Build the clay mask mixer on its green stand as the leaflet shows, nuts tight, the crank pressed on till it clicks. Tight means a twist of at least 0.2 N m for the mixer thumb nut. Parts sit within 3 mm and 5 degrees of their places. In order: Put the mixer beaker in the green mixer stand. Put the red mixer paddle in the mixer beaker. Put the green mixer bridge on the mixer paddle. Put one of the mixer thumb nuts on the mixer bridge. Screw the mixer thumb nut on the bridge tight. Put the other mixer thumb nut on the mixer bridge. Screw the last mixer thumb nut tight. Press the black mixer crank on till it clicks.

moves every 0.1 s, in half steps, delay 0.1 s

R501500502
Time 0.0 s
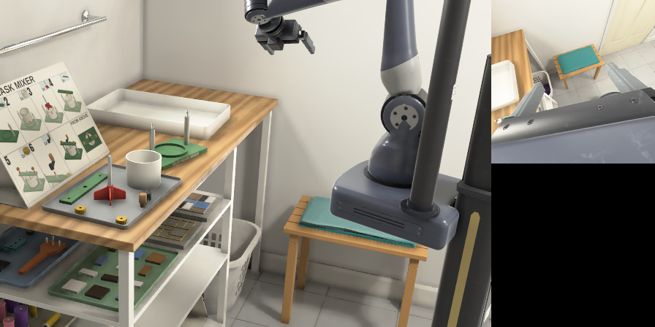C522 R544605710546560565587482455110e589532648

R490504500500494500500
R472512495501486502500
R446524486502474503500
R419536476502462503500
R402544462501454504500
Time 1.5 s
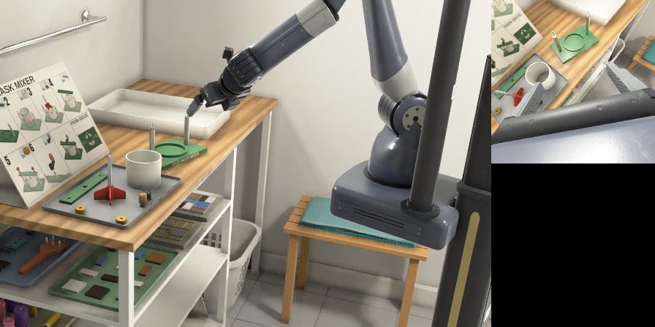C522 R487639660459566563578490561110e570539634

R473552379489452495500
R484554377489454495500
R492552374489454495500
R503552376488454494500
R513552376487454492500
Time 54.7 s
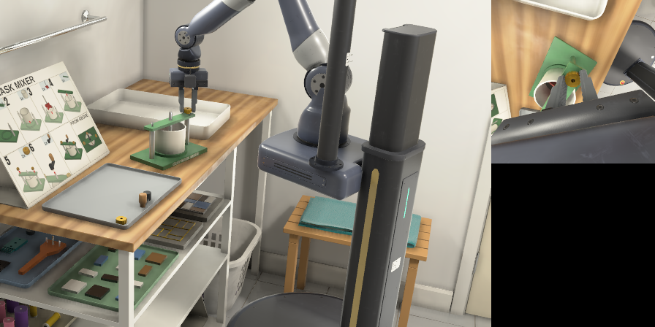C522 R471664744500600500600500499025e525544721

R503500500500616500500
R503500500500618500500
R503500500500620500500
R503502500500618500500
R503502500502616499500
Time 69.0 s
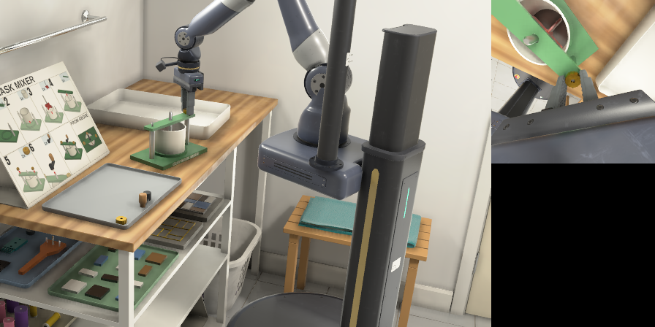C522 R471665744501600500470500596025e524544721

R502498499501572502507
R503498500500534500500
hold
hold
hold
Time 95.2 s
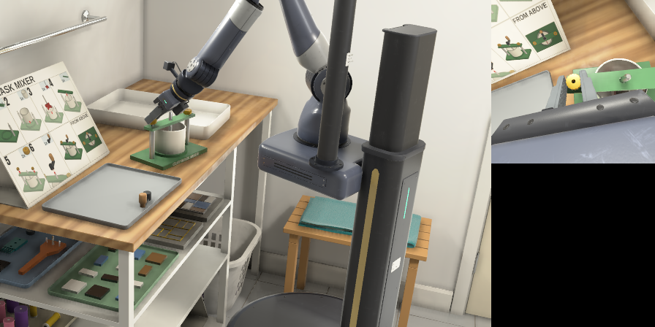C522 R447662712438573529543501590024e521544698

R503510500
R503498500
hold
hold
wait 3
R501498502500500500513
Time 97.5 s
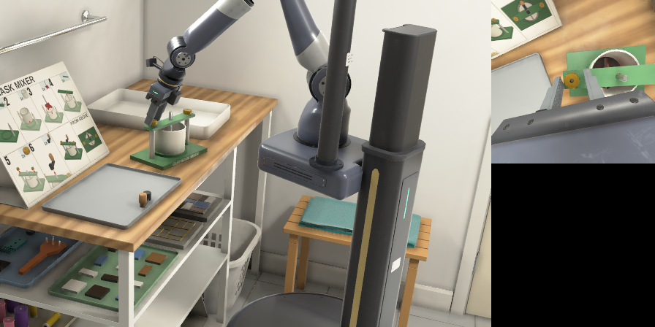C522 R447663712472595513540500592037e520545704

R506502498481490459500
R504502499486492470500
R504500499493494480500
hold
R503498500499500498500
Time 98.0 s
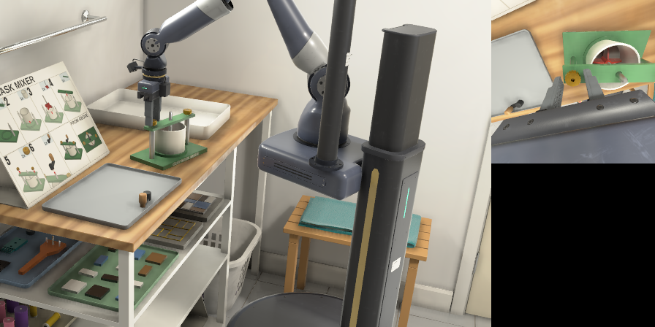C522 R448663712500600500533500594037e513550706

hold
hold
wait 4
R503502500
R501504502500500500483
hold
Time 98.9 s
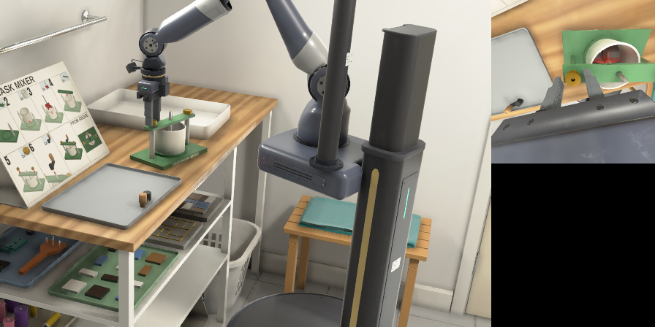C522 R448664712500600500533500594036e512550706

hold
hold
R503498500500508500500
R503498500500548500500
R503498500500592500500
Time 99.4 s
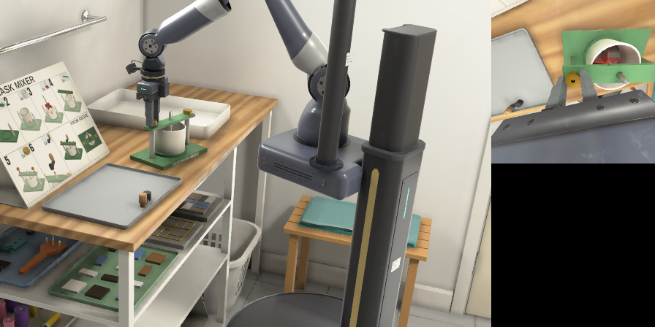C522 R448664712500600500540500592025e512550707

R503498500500614500500
R503500500500616500500
R503500500502618499500
R503500500502616499500
R504500502500616500500
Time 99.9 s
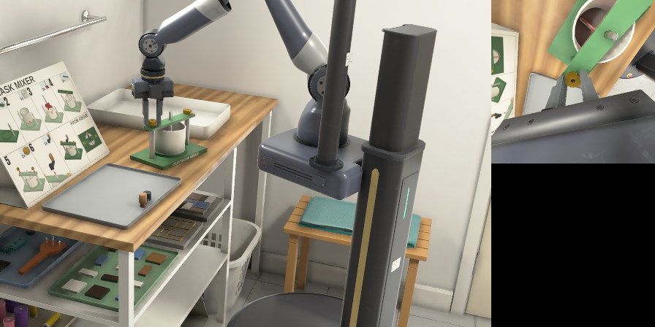C522 R448664712500600500599500510025e512550707

R504500502500618500500
R504500502502616499500
R504500499502618499500
R503500500500616500500
R503500500500616500500
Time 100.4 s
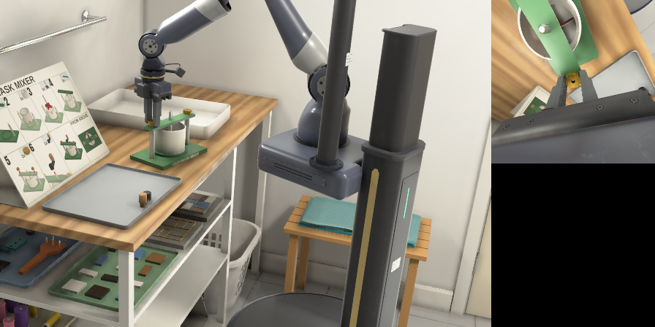C522 R448664712500600500554500416025e512550707

R503500500500616500500
R503500500500618500500
R503500500500616500500
R503500500500618500500
R503500500502618499500
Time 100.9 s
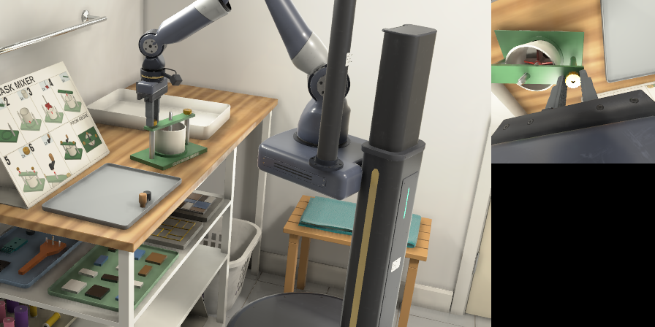C522 R448664712500600499450500414025e512550707

R503500500502616499500
R503500500501616502500
R503500500501618502500
R504500502500616500500
R504502502500616500500
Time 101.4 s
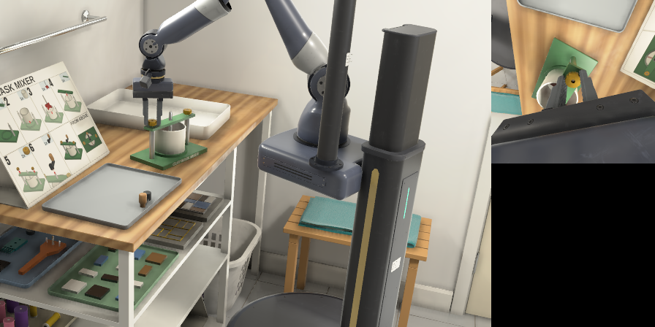C522 R448664712500600500400500506025e512550707

R504502502502616499500
R504502502502618499500
R504502502500618500500
R506502501500610500510
R506502501502572499507
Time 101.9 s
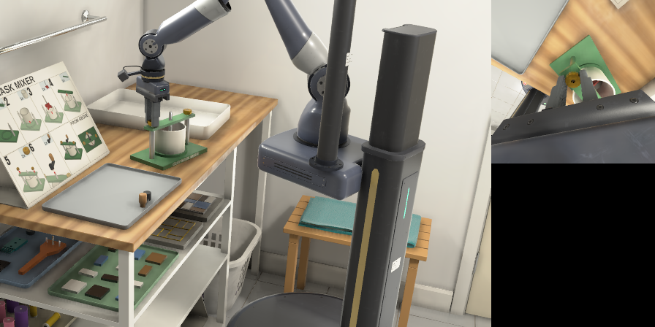C522 R448664712500600500459500591025e512550707

R506502501502532499500
R500498500500510500500
hold
hold
hold
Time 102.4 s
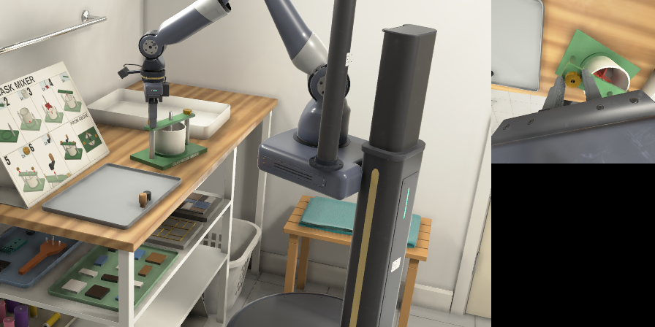C522 R448665712501600500483500598032e512551707

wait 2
R503498500500450500500
R503498500498402501500
R503498500498384501500
R503498500500384500500
R501498502500384500500
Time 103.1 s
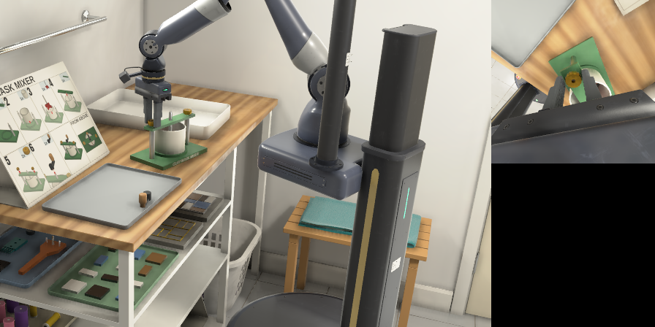C522 R448665712500600500417500556032e512550706

R501500502500384500500
R503500500498384501500
R503498500497384500500
R503498500500382500500
R503498500500384500500
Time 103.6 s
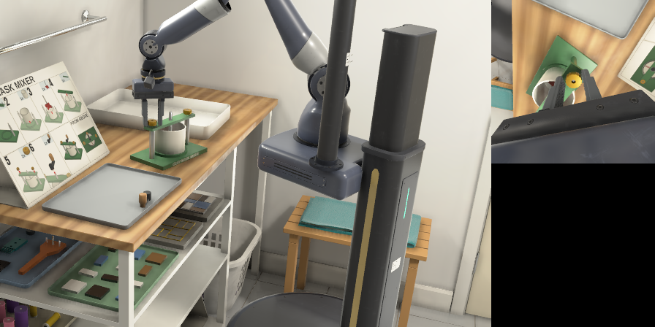C522 R448665712500600500412500452032e512550707

R503498500500382500500
R501498502500384500500
R503498500500382500500
R503498500500384500500
R503498500500384500500
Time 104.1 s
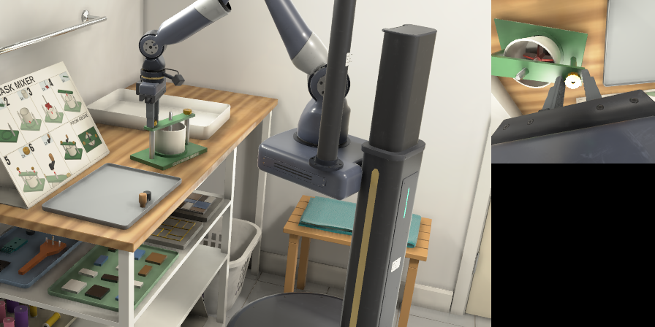C522 R448665712500600500504500400032e512550706

R503500500499384498500
R503500500499384498500
R501498502498382501500
R501498502498382501500
R503498500500384500500
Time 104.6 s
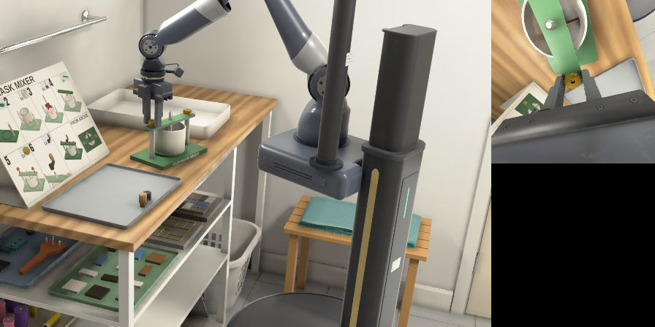C522 R448665712500600500591500458032e512550707

R503498500500382500500
R503498500500384500500
R503498500500384500500
R503498500498384501500
R501498502498382501500
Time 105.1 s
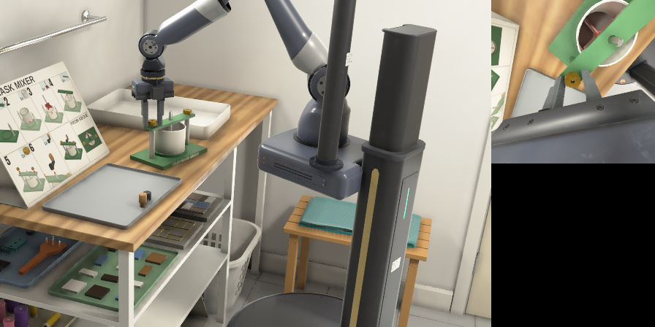C522 R448665712500600500578500562032e512550707

R501500502500392500488
R503500500500428500500
R503498500500476500500
R503498500500538500500
R503498500500590500500
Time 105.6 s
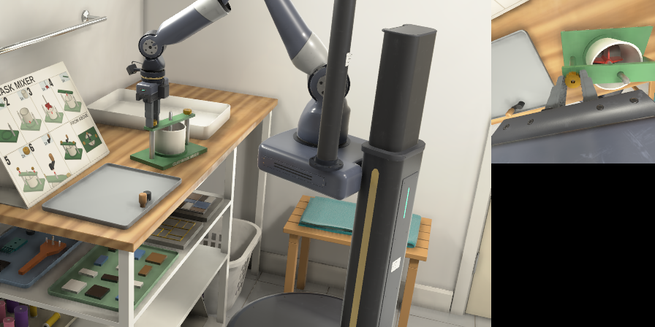C522 R448665712501600500547500588025e512551707

R503498500500614500500
R503498500500616500500
R503498500500616500500
R503498500502618499500
R504498502502616499500
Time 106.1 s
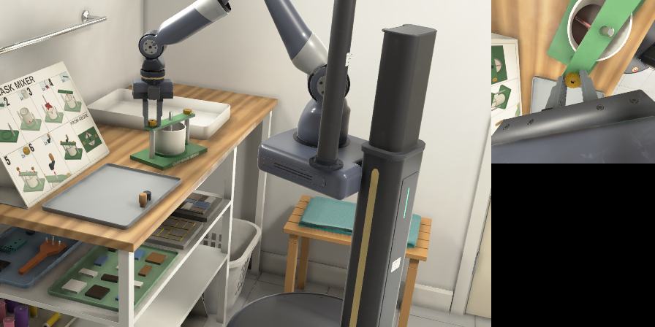C522 R448665712500600500600500500025e512551707

R504498502500618500500
R504498502500618500500
R504498502502618499500
R504498502502616499500
R504496499502616499500
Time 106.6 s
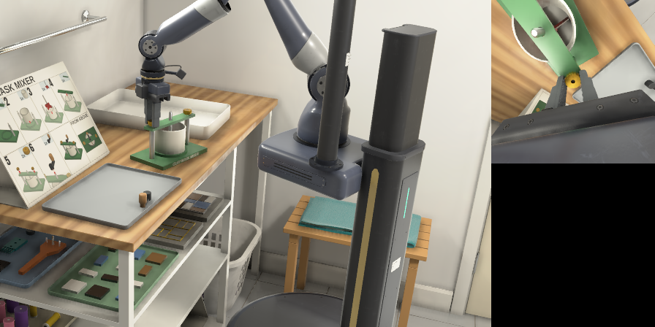C522 R448665712500600500545499411025e512551707

R504496499500618500500
R504496499500618500500
R506496501500618500500
R506496501502618499500
R504496499502618499500
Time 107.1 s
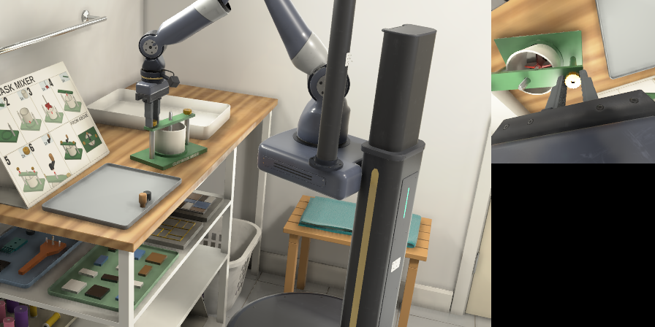C522 R448665712500600500441500419025e512551707

R504496499500618500500
R504496499500618500500
R504496499500616500500
R504496499500616500500
R503496500500616500500
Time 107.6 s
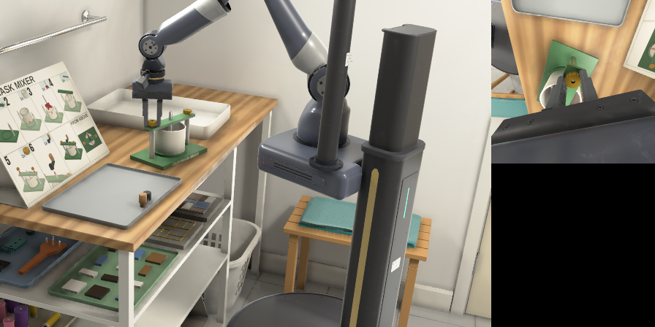C522 R448665712500600500401500516025e512551707

R503496500500618500500
R503496500502616499500
R503496500502618499500
R503496500500610500510
R503496500501574502507
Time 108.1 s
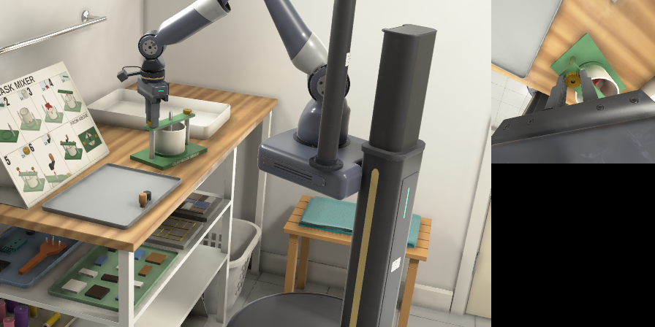C522 R448665712501600499468501595027e512551707

R503496500501532502500
hold
R503500500
hold
hold
hold
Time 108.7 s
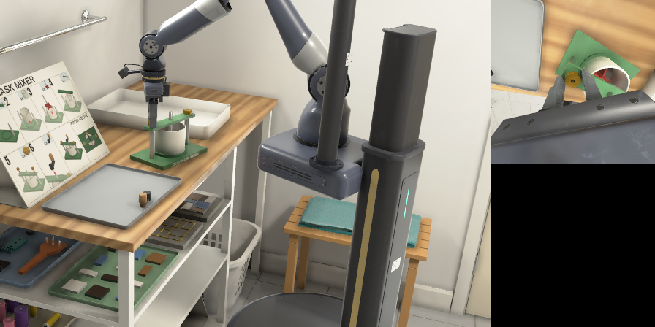C522 R448665712500600500482500598032e512550707

hold
R503498500500452500500
R503498500500402500500
R503498500500384500500
R501498502500384500500
R501498502499384498500
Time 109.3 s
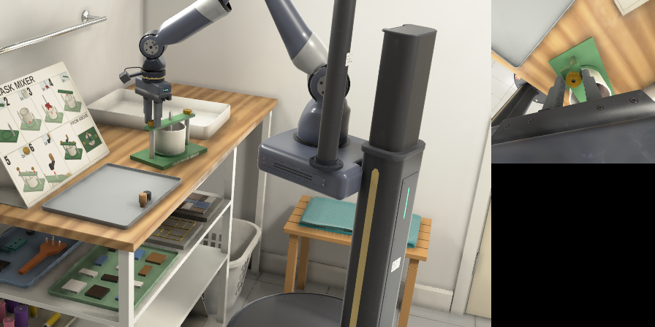C522 R448665712500600500417500556032e512550706

R503498500499384498500
R503498500498384501500
R503498500498382501500
R503498500500382500500
R503500500500384500500
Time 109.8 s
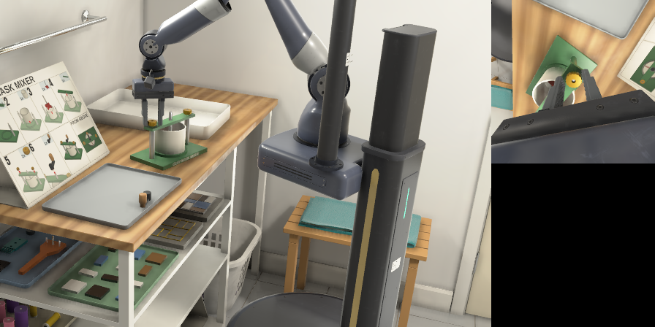C522 R448665712500600500413500451032e512550707

R503500500500384500500
R501498502500384500500
R503498500500384500500
R503498500500384500500
R503498500499382498500
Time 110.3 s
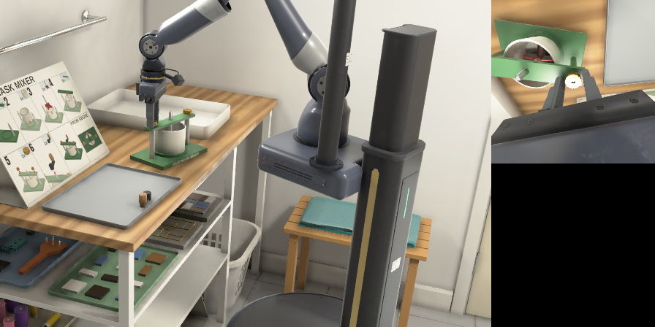C522 R448665712500600500504500400032e512550706

R501498502499384498500
R501500502498384501500
R503498500498384501500
R503498500500384500500
R503498500500384500500
